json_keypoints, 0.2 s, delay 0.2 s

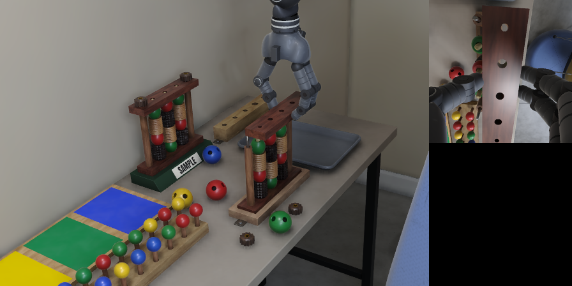R 560 -89 247, 0 1 -100, -99 -13 -1, 44, tips 0 -33 176, 15 33 178, -15 34 178. Base. Camera -247 945 840, 63 -62 -46, -73 -68 -7
{"arm": {"points": [559.5, -89.9, 366.7, 592.0, -84.5, 246.9, 528.2, -93.1, 246.5], "thumb": [0.0, -33.4, 175.8], "index": [15.2, 33.4, 177.7], "middle": [-15.2, 33.5, 177.7]}, "base": [0.0, 0.0, 0.000]}

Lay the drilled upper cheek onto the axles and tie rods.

{"arm": {"points": [562.3, -100.6, 367.5, 587.7, -97.0, 247.8, 538.7, -103.3, 247.3], "thumb": [0.0, -10.1, 167.9], "index": [15.2, 14.4, 172.4], "middle": [-15.2, 15.2, 172.6]}, "base": [0.1, 0.0, 0.000]}
